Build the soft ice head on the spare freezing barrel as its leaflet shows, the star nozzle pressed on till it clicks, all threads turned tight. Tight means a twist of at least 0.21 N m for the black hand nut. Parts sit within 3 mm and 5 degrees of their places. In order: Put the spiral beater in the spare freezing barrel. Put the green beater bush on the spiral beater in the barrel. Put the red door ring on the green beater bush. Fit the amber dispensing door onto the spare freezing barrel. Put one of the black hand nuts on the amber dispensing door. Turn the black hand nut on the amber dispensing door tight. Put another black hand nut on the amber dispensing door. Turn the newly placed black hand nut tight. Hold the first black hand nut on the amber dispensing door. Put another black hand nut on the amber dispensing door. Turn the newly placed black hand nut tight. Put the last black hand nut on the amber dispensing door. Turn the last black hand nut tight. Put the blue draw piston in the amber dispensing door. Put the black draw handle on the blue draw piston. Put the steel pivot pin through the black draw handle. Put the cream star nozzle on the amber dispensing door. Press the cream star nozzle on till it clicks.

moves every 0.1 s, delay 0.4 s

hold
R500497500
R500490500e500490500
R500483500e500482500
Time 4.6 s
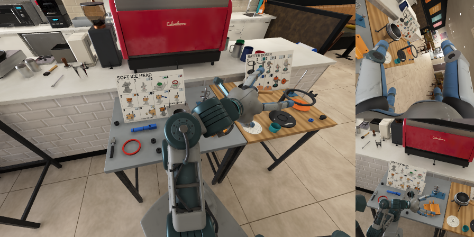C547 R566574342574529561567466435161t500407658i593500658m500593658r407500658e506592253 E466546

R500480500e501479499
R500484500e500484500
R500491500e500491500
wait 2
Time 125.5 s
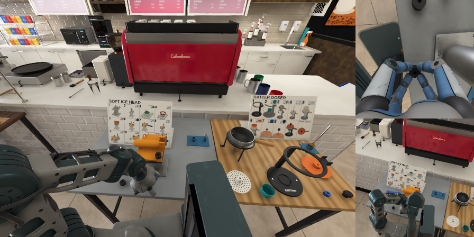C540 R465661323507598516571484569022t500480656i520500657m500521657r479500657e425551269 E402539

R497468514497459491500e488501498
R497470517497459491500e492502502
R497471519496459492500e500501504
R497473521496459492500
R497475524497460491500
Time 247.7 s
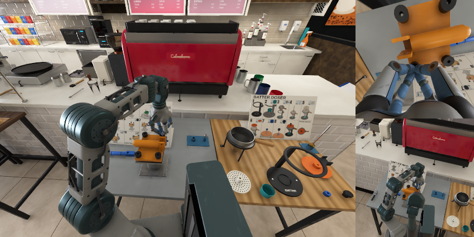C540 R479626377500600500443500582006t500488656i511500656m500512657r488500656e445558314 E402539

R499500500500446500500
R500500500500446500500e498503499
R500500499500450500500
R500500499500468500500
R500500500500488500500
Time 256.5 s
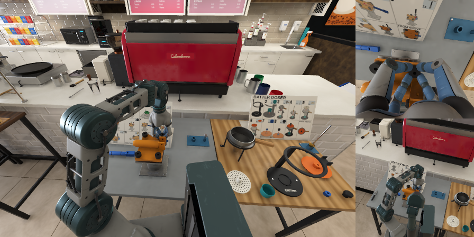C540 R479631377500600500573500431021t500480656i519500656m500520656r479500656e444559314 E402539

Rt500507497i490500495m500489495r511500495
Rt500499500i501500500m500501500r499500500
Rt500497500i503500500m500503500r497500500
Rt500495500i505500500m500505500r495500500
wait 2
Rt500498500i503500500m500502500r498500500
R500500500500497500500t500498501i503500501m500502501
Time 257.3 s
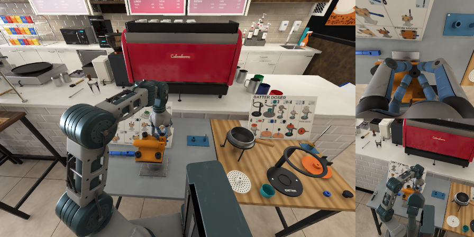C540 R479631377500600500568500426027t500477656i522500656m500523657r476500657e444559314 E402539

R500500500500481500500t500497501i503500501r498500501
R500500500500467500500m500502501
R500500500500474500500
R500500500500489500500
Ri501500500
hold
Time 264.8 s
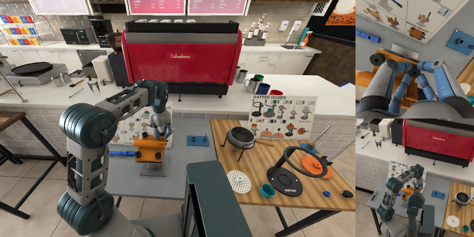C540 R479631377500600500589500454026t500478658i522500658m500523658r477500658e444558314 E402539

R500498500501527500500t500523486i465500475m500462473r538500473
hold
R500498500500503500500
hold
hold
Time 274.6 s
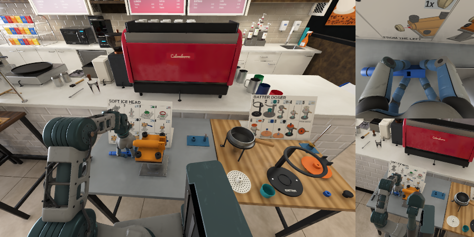C540 R427675379500600500568500426037t500472658i529500657m500529658r471500658e425570318 E402539

hold
Ri468500481m500466479r533500480
hold
hold
R500484502503500500500
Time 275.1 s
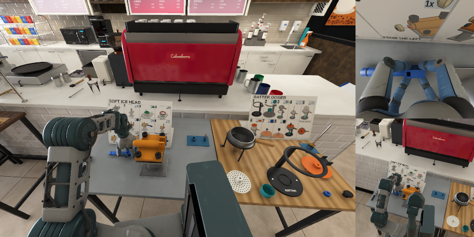C540 R427675379501600500568500426032t500475656i526500656m500526657r474500657e425570318 E402539

R500466506506499500500
R501452510509497500500
R503445514512496500500
R505440517513495499500
R507437517512494498500
R511436517510494498500
R514436516508493498500
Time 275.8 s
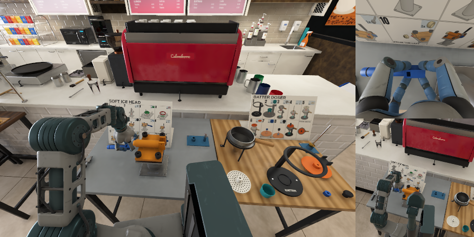C540 R427656384500599513570509429032t500475656i526500656m500526657r474500656e425563309 E402539

R518437515506493498500
R523439514505493497500
R529441511503492497500
R532445507501491498500
R527461503500489498500
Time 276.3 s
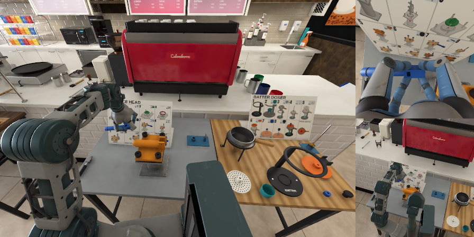C540 R433626392501596529578517440032t500475656i526500656m500526657r474500656e426558301 E402539

R519479500499488499500
R513487498499487500500
R513489499499486500500
R513491499499486500500
R517490496498494500500
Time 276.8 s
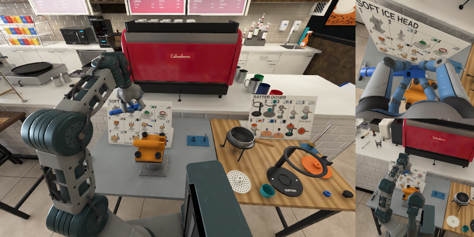C540 R446599396501594533588515455032t500475656i526500656m500526657r474500656e433555305 E402539

R524488491497510500500
R529488488497517501500
R525492486497511501500e538496485
R526496484497504501500e538498481
R524497483497501500500e536499481
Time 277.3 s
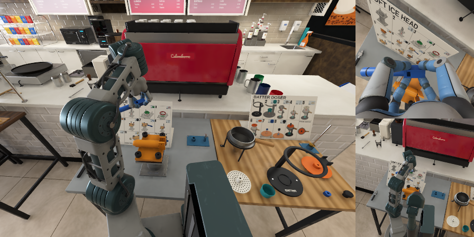C540 R456590394500595531593511465032t500475656i526500656m500526657r474500656e452552312 E402539

R525497481497500500500e531501480
R532502470497501500500e525501470
R539507459497503500500e522503461
R547502459500508499500e514505461
R549496468504511498500e505505469
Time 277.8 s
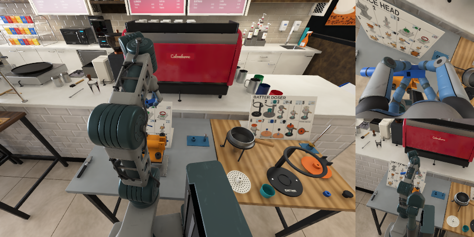C540 R470587385504596527589509455032t500475656i526500656m500526657r474500656e471551303 E402539

R537495482504512498500e491504485
R523498491502512498500e479502499
R513500496501511498500t500522489i468499481r534499479e473501508
R513499496501511498500e470500511
R514498495501511498500e468500513
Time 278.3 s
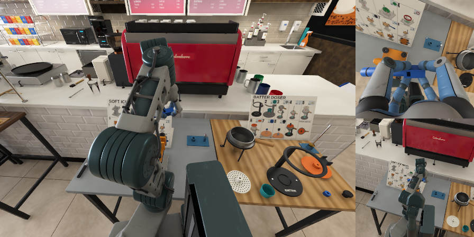C540 R491587368508596528583509445032t500475656i526500656m500526657r474500656e476553288 E402539

R513499495502511498500e466500517
R513499496502511498500e463498521
R511498501501510498500e460495523
R508500501501509498500e458494518
R508501495500508498500e462495510
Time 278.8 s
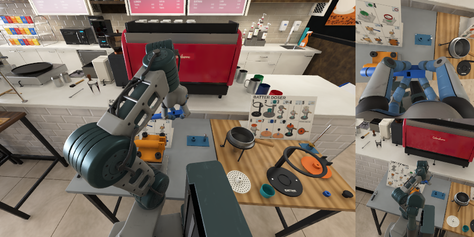C540 R500587366517595528570509429032t500475656i526500656m500526657r474500656e464554290 E402539

R510499490500508497500e474496505
R511500489500508497500e484499503
R511502492500508498500
R511504494500508498500
R510506496500508498500
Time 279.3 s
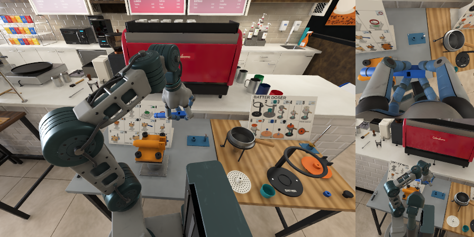C540 R506589365524594526556509418032t500475656i526500656m500526657r474500656e443551300 E402539

R508506496500508498500
R510510496499505498500
R517518495497498498500
R521525493497492499500
R521527493498490500500
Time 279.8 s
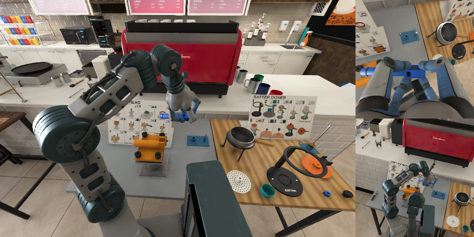C540 R510590362529593523545508411032t500475656i526500656m500526657r474500656e442552301 E402539

R518537494495491503500
R515551496491493507500t500521489i468499481r534499479
R509558498489493512500i468499481r534499479
R501554499488492515500i468499481r534499479
R494541501489492514500i468499481r534499479
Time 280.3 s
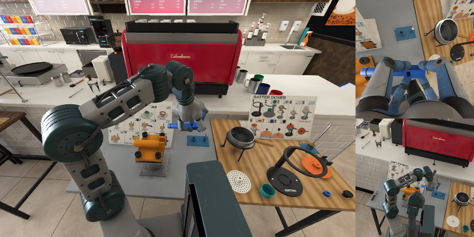C540 R521604359528594520553502416032t500475656i526500656m500526657r474500656e446552303 E402539

R490528502491493512500i468499481r534499479
R490515501494496508500t500521490i468499481r534499479
Ri468499481r534499479
R499500500i468498481r534499479
Ri468498481r534498479
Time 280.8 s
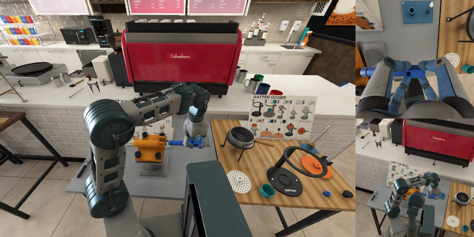C540 R520627358505600504563500423032t500475656i526500656m500526657r474500656e458555311 E402539

Ri468498481r534498479
R492500500500499500500i468498481r534498479
R480500501i468498481r534498479
R474500502499500500500i468498481r534498479
R475500502i468498481r534498479
R484500501499500500500i468498481r534498479
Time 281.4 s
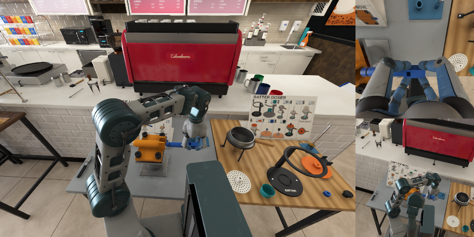C540 R519630358500600500565500424032t500475656i526500656m500526657r474500656e461556314 E402539

R493500500i468498481r534498479
Ri468498481r534498479
Ri468498481r534498479
Ri468498481r534498479
R494499500i468498481r534498479
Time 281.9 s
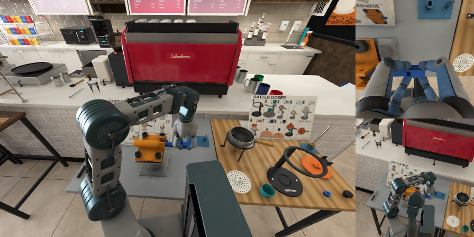C540 R508630359501600499565499424032t500475656i526500656m500526657r474500656e455555312 E402539

R485499501i468498481r534498479
R478500501i468498481r534498479
R476500501i468498481r534498479
R477500501i468498481r534498479
R480499501i468498481r534498479
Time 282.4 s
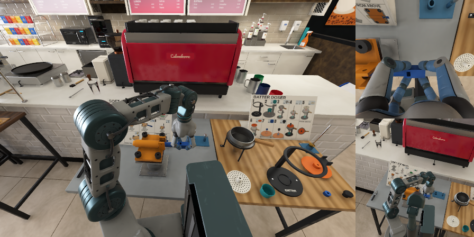C540 R506630359501600499566499425032t500475656i526500656m500526657r474500656e453555311 E402539

R486500501i468498481r534498479
Ri468498481r534498479
R499500500i468498481r534498479
Ri468498481r534498479
Rt500520491i469498482m499468481r533498480
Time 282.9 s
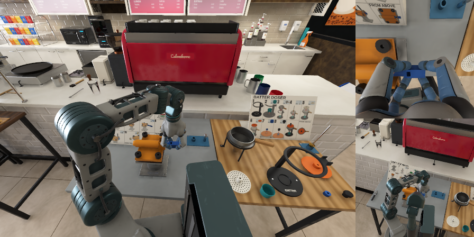C540 R495630360501600499566499425032t500475656i526500656m500526657r474500656e447554307 E402539

Rt500510496i484499493m500483492r517499492
Rt500499500i501500500m500501500r499500500
Rt500498500i502500500m500502500r498500500
Rt500496500i504500500m500504500r496500500
Rt500488500i512500500m500512500r488500500
Rt500485500i515500500m500514500r486500500
Rt500489500i511500500r489500500
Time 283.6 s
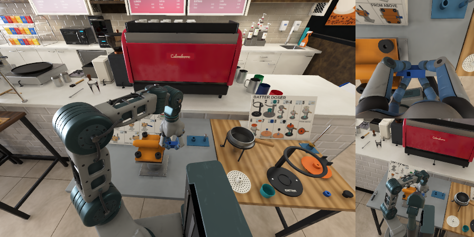C540 R494630360501600499566499425035t500473657i527500656m500527657r472500657e446554307 E402539

Rt500496500i504500500m500505500r496500500
Ri500500501
Rm500499501
hold
Rm500499500
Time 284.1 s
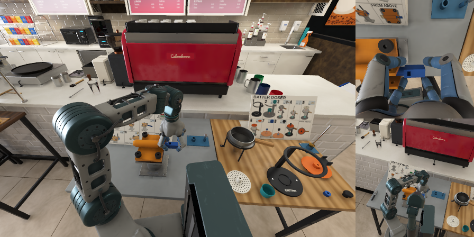C540 R494630360501600499566499425064t500459657i541500657m500541657r459500657e446554307 E402539

R501493500
R503483500
R513479499
R526484498
R536495493
R540506484501499501500
R531515480
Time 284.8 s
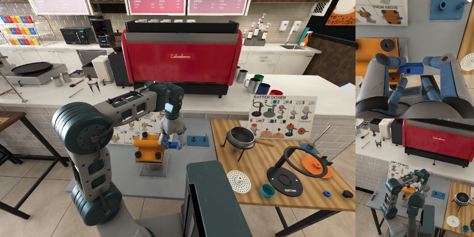C540 R495626360501600499566499425062t500459657i541500658m500540657r459500657e446553307 E402539

R517520482
R503516489
R495508496
R489501500
R485500501
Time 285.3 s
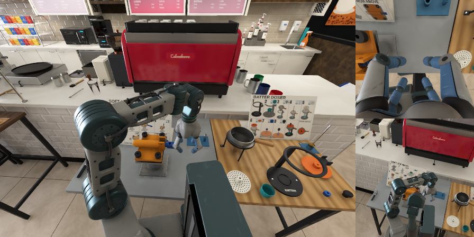C540 R511627353500600500566500425062t500459657i541500658m500540657r459500657e454554310 E402539

R482500501t500500501
R481500501
R482500501
R484500501
R489500500
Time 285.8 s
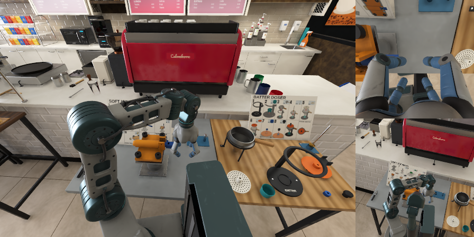C540 R507630352500600500566500425062t500459657i541500658m500540657r459500657e452554308 E402539

hold
hold
R500499500t500500501i499500500m500499500
R511493499t500503500i495500500m500495500r504500500
R521485495501496498500
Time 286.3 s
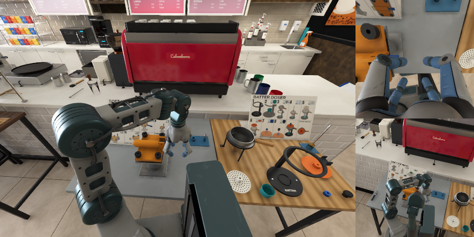C540 R500630352500600500566500425059t500462657i541500658m500540657r459500657e446553304 E402539

R511473483505486493500i495500500m500495500
R491465472508473487500r504500501
R475468471506463486500t500503500i496500499m500496499r503500500
R471477479502459488500t500508497i488500496m500489496r511500497
R472487488499457491500t500500501i500500501m500500501r501500500
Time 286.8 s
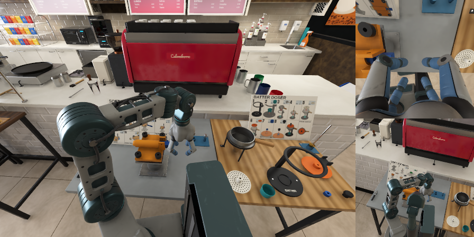C540 R505626350502600502569500428053t500465657i537500658m500536657r462500657e448553305 E402539

R470494491497456492500t500498501i502500501m500503501e476501474
R471501494496456493500i506500502
R472505497496458493500t500498500
R476508501496462494500m500501500
R479510502496466495500
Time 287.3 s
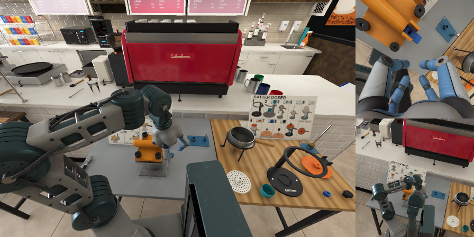C540 R493613340516597517598485489043t500469657i530500656m500530656r469500656e426552287 E402539

R484510502496473496500
R488508502497480497500
R493505502499489499500
R497502501500496500500
hold
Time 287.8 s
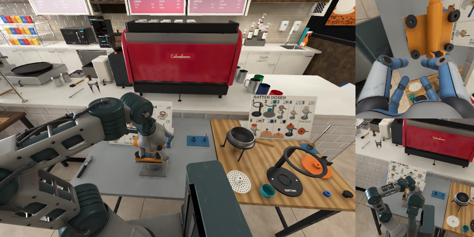C540 R480617339514597521579476557050t500465657i534500658m500534657r466500657e419553277 E402539

hold
B502500500
B509500500
B520500500
B530500500
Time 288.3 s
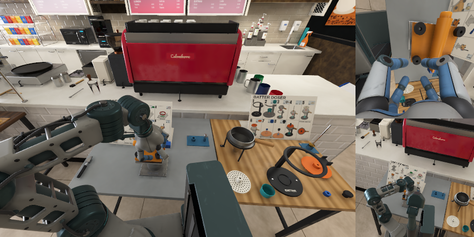C540 R477619340513597521570476568050t500465657i534500658m500534657r466500657e418553275 E402539

B539500500
B547500500
B555500500
B560500499
B564500499
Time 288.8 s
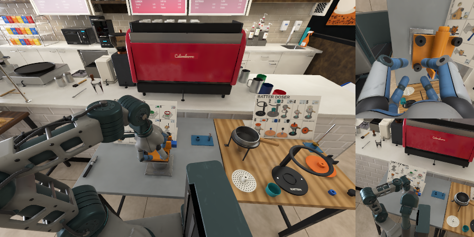C540 R477619340513597521570476568050t500465657i534500658m500534657r466500657e420553275 E402539

B566500499
B567500499
B566500499
B564500499
B559500499
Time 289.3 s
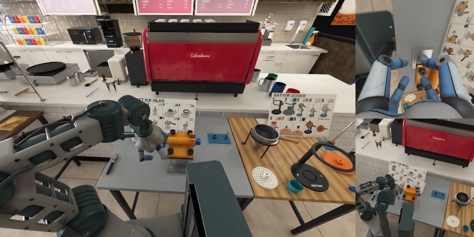C540 R477619340513597521570476567050t500465657i534500658m500534657r466500657e418553275 E402539

B553500499
B546500499
B538500499
B528500499
B518500500
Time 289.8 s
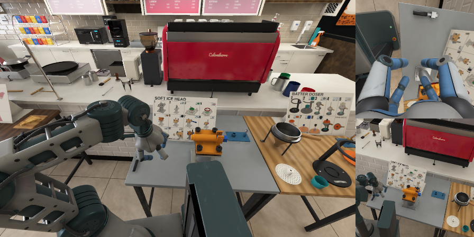C540 R478619340513597521570476567050t500465657i534500658m500534657r466500657e421553275 E402539

B508500500
hold
hold
hold
hold
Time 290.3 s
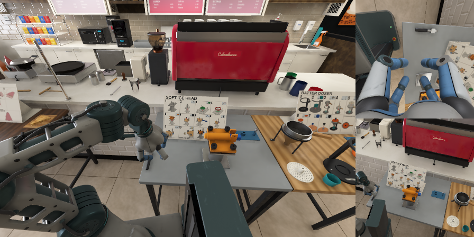C540 R477619340513597521570476567050t500465657i534500658m500534657r466500657e419553275 E402539

R496509505499491499500
R492519510499482497500
R487525514498474496500
R485526515498470495500
R483527516498466494500
